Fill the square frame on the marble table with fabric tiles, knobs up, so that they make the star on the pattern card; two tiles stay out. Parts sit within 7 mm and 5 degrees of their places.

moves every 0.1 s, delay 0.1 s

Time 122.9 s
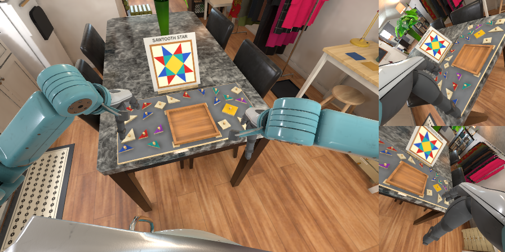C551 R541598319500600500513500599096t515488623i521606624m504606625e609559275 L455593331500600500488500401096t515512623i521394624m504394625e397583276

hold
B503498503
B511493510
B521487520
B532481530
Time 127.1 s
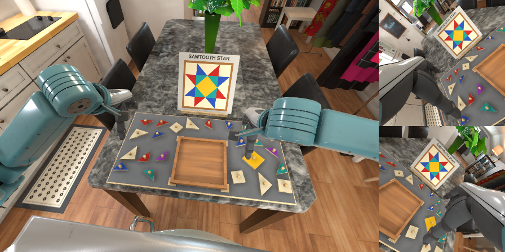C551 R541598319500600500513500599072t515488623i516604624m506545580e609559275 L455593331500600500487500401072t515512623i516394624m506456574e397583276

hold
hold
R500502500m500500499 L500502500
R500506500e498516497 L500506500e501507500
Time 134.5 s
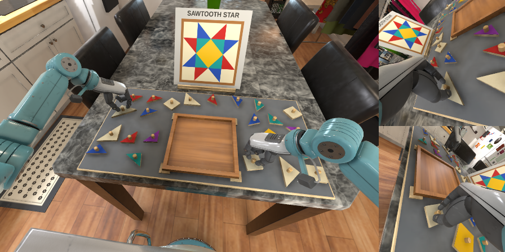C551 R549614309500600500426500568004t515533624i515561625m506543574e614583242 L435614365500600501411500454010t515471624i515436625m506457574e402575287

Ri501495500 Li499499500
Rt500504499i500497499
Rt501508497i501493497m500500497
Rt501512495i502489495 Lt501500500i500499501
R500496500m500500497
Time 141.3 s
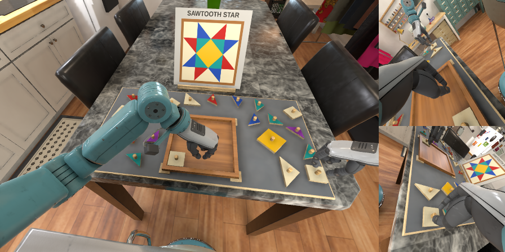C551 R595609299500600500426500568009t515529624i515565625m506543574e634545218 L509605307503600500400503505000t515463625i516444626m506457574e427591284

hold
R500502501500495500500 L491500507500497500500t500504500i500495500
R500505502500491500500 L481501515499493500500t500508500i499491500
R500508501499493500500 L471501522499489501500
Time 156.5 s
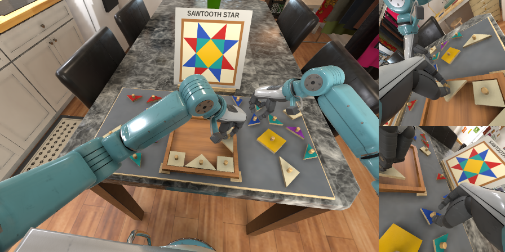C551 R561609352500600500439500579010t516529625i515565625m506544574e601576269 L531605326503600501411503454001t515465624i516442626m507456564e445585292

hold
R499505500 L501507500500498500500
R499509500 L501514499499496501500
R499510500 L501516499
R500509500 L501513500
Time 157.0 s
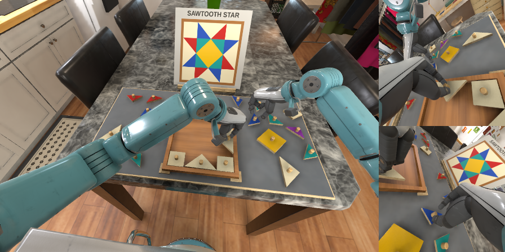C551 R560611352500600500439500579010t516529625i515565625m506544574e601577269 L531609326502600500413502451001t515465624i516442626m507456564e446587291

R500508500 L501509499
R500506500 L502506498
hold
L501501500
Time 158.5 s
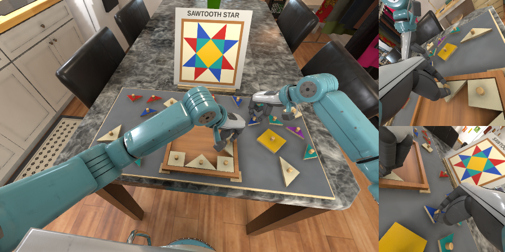C551 R560614352500600500439500579001t515535624i516558625m506544574e600577268 L532612325502600500413502451005t515467624i516439626m507456565e446588290

Rm500500497 Lt500506500m499501507
Ri502488496m500500497
R500495500m500500497 L500497500t500503500m500499504
R500486500m500500497 L500491500m500500502
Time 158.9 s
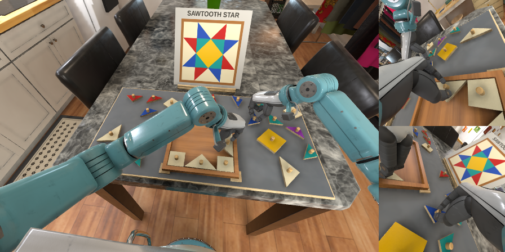C551 R560614352500600500439500579000t515536624i516558625m507544570e601577268 L532612325502600500413501451011t515473624i516436626m506457572e446588290

R498479500 L497486501t500499500m500500502
R495479498m500500497 L492486501t500498500
R488485494500502500500 L482490502m500499501
R480492491500503500500 L471494503t500498500
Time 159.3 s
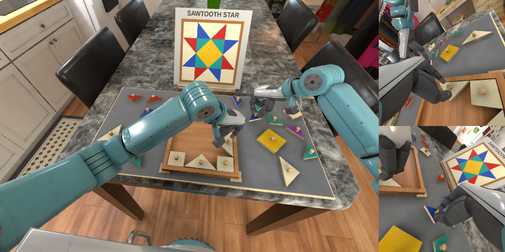C551 R559606352500600500439500579000t515536624i516558625m507544566e601575269 L529607325502600500413502451011t515472624i516435626m506457574e443587291

R473497488500504500500m500500497 L460497504500500501500
R468497485500505500500 L452498505
R465498484500506500500 L448498505
R464499483500506500500 L447499505
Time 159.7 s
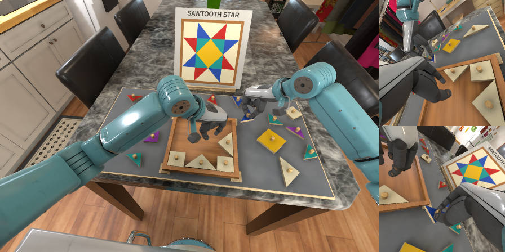C551 R547604346500600501445500583000t515536624i516558625m507544563e598579269 L512606327501600501413501451010t515471624i515435626m506456574e427587289

R464499484500505500500 L447499505499501500500
R464500484500505500500 L448500505
R464500484500505501500 L448500505500501501500
R464500483500505501500 L447500506
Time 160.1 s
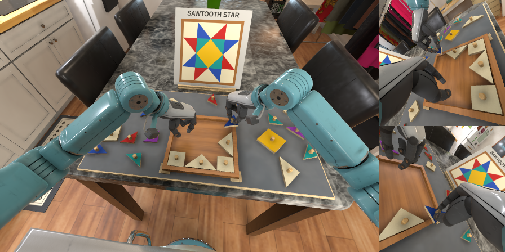C551 R532604339500600501452499587000t515536624i516558625m507544563e591583270 L490605329502600500412502452010t515471624i515435626m506456574e409585283

R465500484500506500500 L447500505
R465501484501506500500 L447501505
R464501484501505500500 L448501506
R465501483500505500500 L448501506
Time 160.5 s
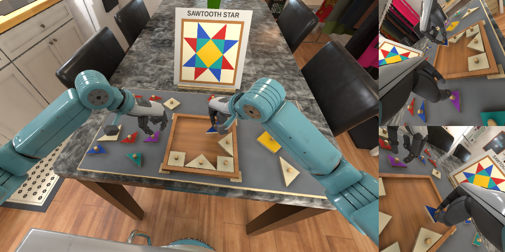C551 R517604332500600502459498591000t515536624i516558625m507544563e581586272 L468605331501600501412501452010t515471624i515435626m506456574e393579275

R465501484500506500500 L447502505499501501500
R465502484500506500500 L447503505
R466503485500505500500 L451503505
R470503486501504500500 L457502505
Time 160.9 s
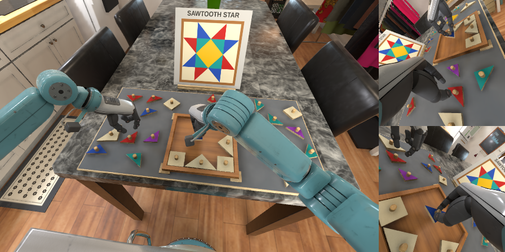C551 R503605326500600502467498594000t515536624i516558625m507544563e569589273 L445606334500600500412500453010t515471624i515435626m506456574e382571267

R477502489501503500500 L466504504
R485502493500503501500 L477508502
R491501497 L487508501
R497501499
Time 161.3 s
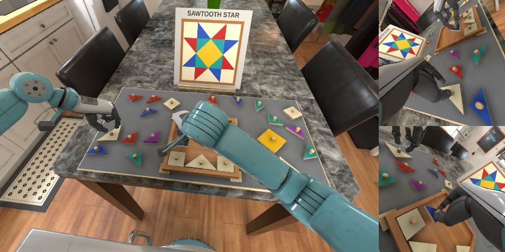C551 R494605322499600503471497596000t515536624i516558625m507544563e562590272 L433608335500600500412500453010t515471624i515435626m506456574e378568263

hold
hold
R500506499 L500505500
R501512498 L499509500
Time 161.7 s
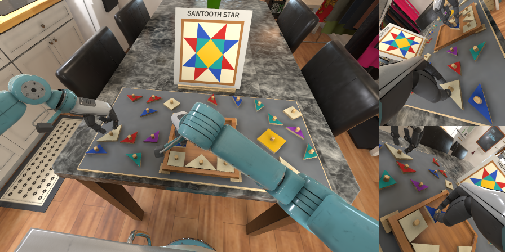C551 R493606322499600503471497596000t515536624i516558625m507544563e562591272 L432609335500600500412500453010t515471624i515435626m506456574e378568263

R501515499 L499510500
R501513499 L500509500
R499510499 L501507500
R497507497 L500505500
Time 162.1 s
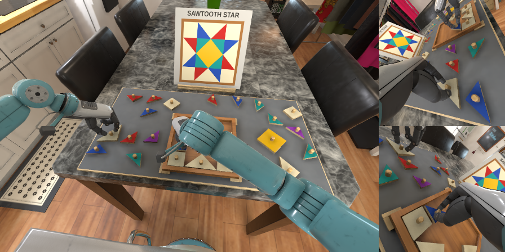C551 R494611321499600503471497596000t515536624i516558625m507544563e563592269 L432613335500600500412500453010t515471624i515435626m506456574e379570262

hold
hold
hold
Rt502509498i502491497m500501500 Lt500498500i500503500
Rt501503499i501497499m500501500 Lt500496500i500505500
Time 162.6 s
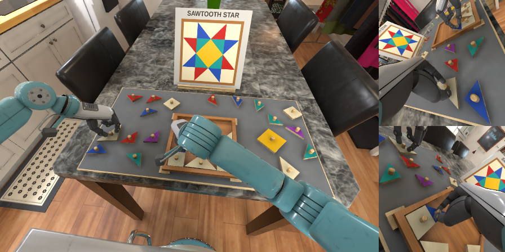C551 R493612320499600503471497596000t515536624i516558625m507545563e563593269 L432614335500600500412500453009t515471624i515436626m506456574e379570262

Rt500499500i500501500m500499500 Li500505500
Ri499501500m500499500 Lt500496500i501506500
Rt500498500i499501500 Lt500499500i501506500
Rt500497500i500502500 Lt500497499i501506498
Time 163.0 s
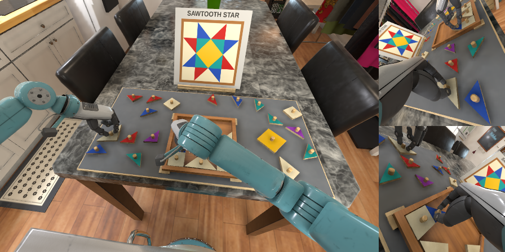C551 R493612320499600503471497596002t515535624i516560626m507544563e563593269 L432613335500600500412500453004t515467624i516441626m506456574e379570262

Rt500495500i500504500 Lt500492497i501509496m500500497
Rt500495500 Lt501488496i502511495
Rt500495500 Lm500500497
Lm500500497
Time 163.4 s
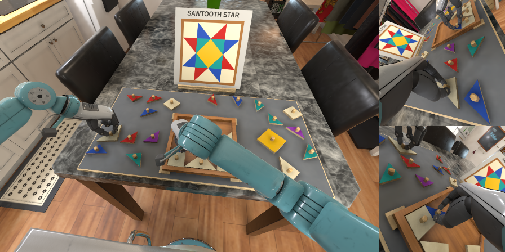C551 R493612320499600503471497596007t515531623i516564626m507544563e563593269 L432614335500600500412500453001t515466623i516444625m506456571e379570262

R500499500 L500499500m500500497
R500494500t500498501 L500490500m500500497
R500488501m500500501 L501481500m500500497
R502485505t500500501m500500502 L505477500500499500500
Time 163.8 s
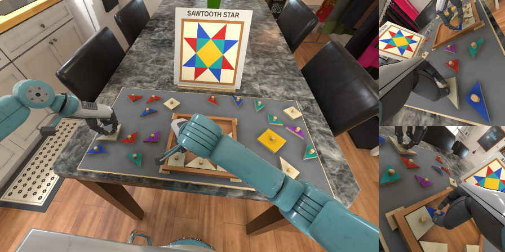C551 R493610320499600503471497596011t515528624i516564626m507544563e563592270 L432610335500600500412500453001t515465623i517444625m506456568e378568263

R505487511m500499507 L511480499500497500500m500500497
R511491522499501499500m500500505 L521487499500494500500
R517495531m500500504 L531494498500490499500m500500497
R521496540500502500500m499500502e511486514 L540497498501487499500
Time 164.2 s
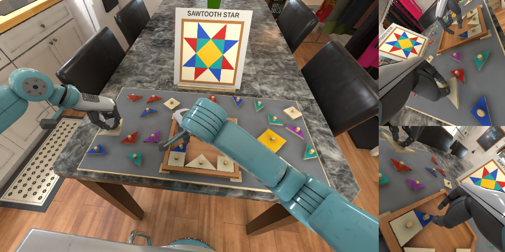C551 R497606329500600502472498596010t515529625i516564626m507544569e564588274 L440604334500600500416500446001t515465623i517444625m507456564e380569265

R524497545500502500500m499500502 L545497497501486500500
R525498547m500500502 L547498497501486500500
R525499547500501500500i499500500m500500502 L547499497501485499500
R525499548500502500500m500500502 L547500496500485499500
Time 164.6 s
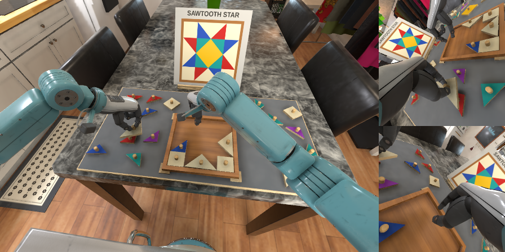C551 R507605348500600501474499597010t515529625i516564626m506543571e567581280 L459603333500600501429501430001t515465623i517444625m507456563e389577272

R525500548m500500502 L547500496500485499500
R525501548500502500500m500500502 L547501497501485499500
R524502547 L546502497501486499500
R522502542 L541502497501487499500
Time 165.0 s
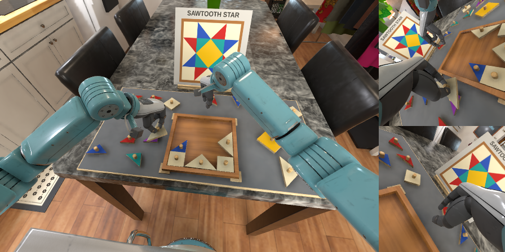C551 R518605368500600500477500597010t515529625i515565626m506543573e565572287 L479604332501600502446502416001t515465623i517444625m507456563e406586280

R518503535501501500500 L535502498501489500500
R513506525 L525503498500492500500
R507509516500501500500e494486506 L516502498500495500500
R504507508 L507501499
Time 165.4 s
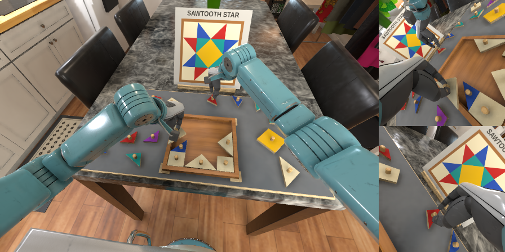C551 R524608379500600499478501597010t515529625i515565626m506543574e561564291 L490605331501600502457502410001t515465623i517444625m507456563e419590283

hold
R500501500501500500500
hold
hold
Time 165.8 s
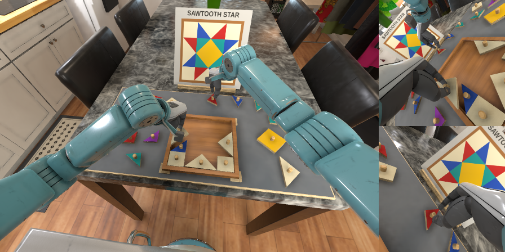C551 R524609380500600500478500598010t515529625i515565626m506543574e561564291 L491605331501600502457503410001t515465623i517444625m507456563e419590283

R499504500 L499507500500498500500
R499509500 L499514500499497500500
R499511500e500498500 L499516500
R500510500e501497501 L499513500500499500500t502489497i501509497m500499499
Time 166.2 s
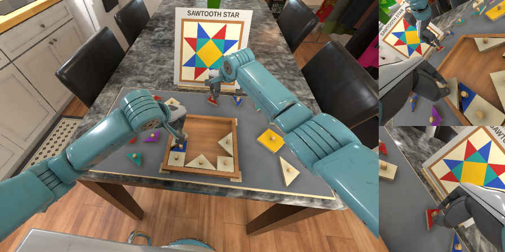C551 R524612380500600500478500598010t515529625i515565626m506543574e561564291 L490609331501600501460502409001t515465623i517444625m507456563e419591281

R501507500e501499501 L498510497
R500505500 L498507496
R500503500 L499503497
hold
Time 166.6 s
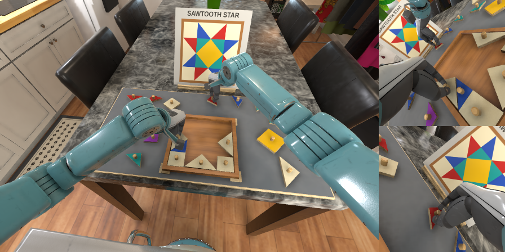C551 R524614380500600500478500598010t515529625i515565626m506543574e561564291 L490612330501600502460502408001t516465624i516443625m507455562e418593279

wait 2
Rt501506500i501494500 Lt501495498i501505498
Lt500501500i500501500
Rt500506500i501493500 Li500499500
Lt500501500i500498500
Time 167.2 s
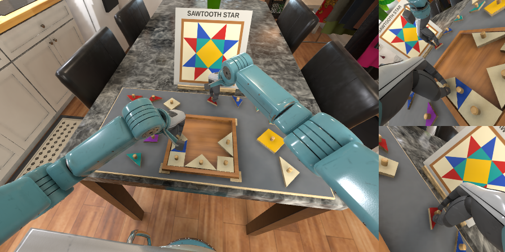C551 R524614380500600500478500598003t515533625i516560626m506543574e561564291 L490612330501600502460502408002t516466624i516442625m507455562e418593279

Rt500505498i501495498 Lt500502500i500498500
Rt501510496i502490496m500500497 Lt500503500i499497500
Rt501513495i502488495 Lt500503500
Rt501512496m500500497 Lt500503500
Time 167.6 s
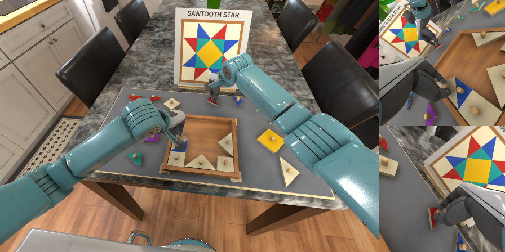C551 R524614380500600500478500598000t515535624i516557625m506543572e561564291 L490612330501600502460502408006t515468624i516439625m507455562e418593279

Rt501512496m500500497 Li500499500
Rm500500497
R500495500m500500497 L500497500
R500485500 L500491500t501500500
R500478498500499500500m500500497 L499487502500501500500t500500501i500499500m500500502
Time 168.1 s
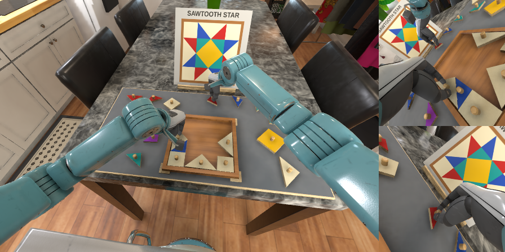C551 R524613380500600500478500598000t515535624i516557625m506543568e562563291 L490611330501600502460502408008t515470623i516438625m507455562e418592280

R500478493500498500500 L496486506500503501500i500498500m500501507
R501484483500496500500 L492489515500506501500t499501500m500501505
R501491472500494500500m500501497 L488493524499509500500m500501507
R501496463500491500500 L484496531499513500500t500501500m500500505
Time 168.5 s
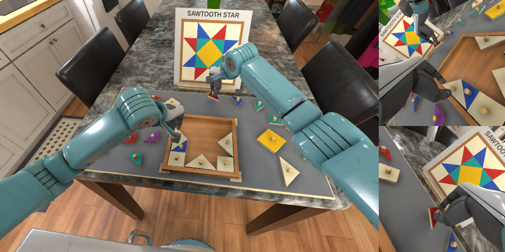C551 R524605375500600501474499597000t515535624i516557625m507544565e570567289 L488606334500600502454501411009t515470624i516436625m507456568e416588283

R501498455500489500500 L480497537500516500500m500500505
R501499451499488501500 L478498541500517500500
R501500450499488501500 L478499542500517500500
R501500450500487500500e531513479 L478499541500517500500m499500501
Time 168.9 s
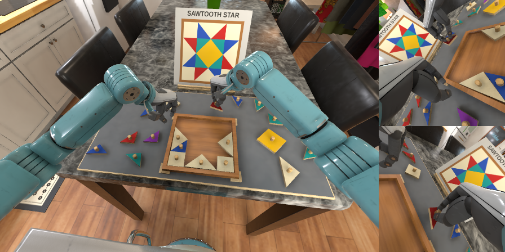C551 R524604357499600501460499591000t515535624i516557625m507545563e583576280 L479605350500600500435500424010t515471624i516436625m507456573e411581289

R501501449500487500500 L478500541500517500500
R501502449499487500500 L478501541500517500500
R501502450499488501500 L479502542500518500500
R501503453499488500500 L480503539500517500500i499499500
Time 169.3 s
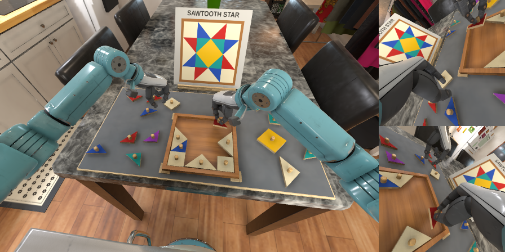C551 R525604336499600502444498583000t515535624i516557625m507545563e594580271 L470605367500600499418500442010t515471624i516436625m506456574e415572297

R501504458500489500500 L482503534501514500500
R501504467500492500500 L485505526501511501500
R500503478499495500500 L489509518501508501500
R500502488499497500500 L494509510
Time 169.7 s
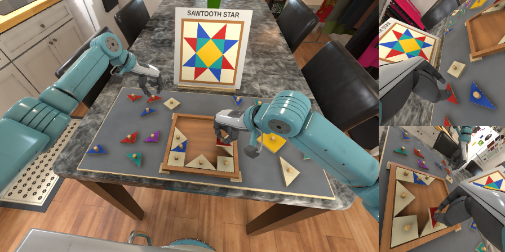C551 R525605320499600503433497575000t515535624i516557625m507545563e600582264 L463607380501600499409500459010t515471624i515435625m506456574e424562305

L497505505
hold
L500500500500500500500
hold
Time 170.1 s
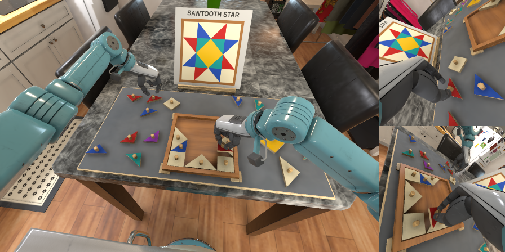C551 R525605318499600502432497573000t515535624i516557625m507545563e601582263 L462609382500600500408500461010t515471624i515435625m506456574e426561306

hold
R500506500499501500500 L500504500
R500513500 L500508499
R500516500 L501510499
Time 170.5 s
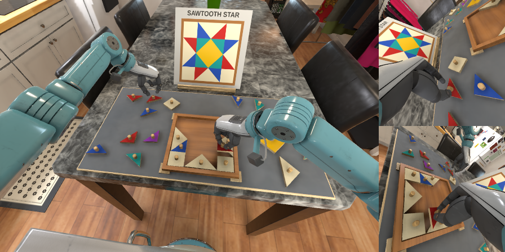C551 R525607318499600501433498574000t515535624i516557625m507545563e601583262 L463610382500600500408500461010t515471624i515435625m506456574e426562306

R501513500 L501509500
R502509498 L500507500
R504506497 L500505500
R503503498 L500503500
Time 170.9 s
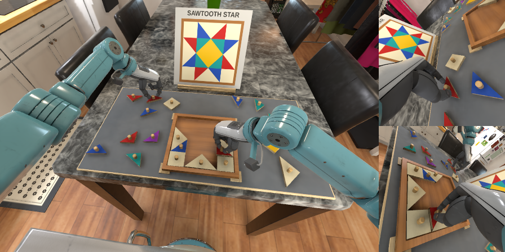C551 R526612317499600501433498574000t515535624i516557625m507545563e601584260 L463613381500600500408500461010t515471624i515435625m506456574e427562306

hold
hold
Rt501509497i501491497 Lt500497500i500502500
Rt500503499i500497499 Lt500495500i501504500
Rt500499500i500501500
